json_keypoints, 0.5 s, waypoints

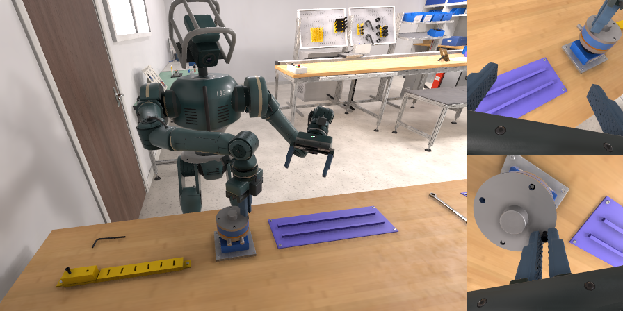R 526 82 136, 0 0 -100, -70 71 0, 9. L 431 294 194, 64 -50 -58, -62 -79 -1, 110. Base. Camera 1036 -2 604, -87 10 -48, 13 99 -4
{"right": {"points": [525.1, 81.6, 255.8, 535.6, 71.8, 135.8, 515.4, 92.4, 135.8]}, "left": {"points": [353.9, 354.3, 262.7, 391.2, 243.1, 193.0, 471.4, 344.9, 194.0]}, "base": [0.0, 0.0, 0.000]}

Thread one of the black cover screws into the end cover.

{"right": {"points": [525.5, 81.3, 251.5, 525.7, 71.4, 131.5, 526.3, 91.4, 131.5]}, "left": {"points": [354.0, 354.3, 262.6, 391.2, 243.1, 193.0, 471.5, 344.9, 194.0]}}
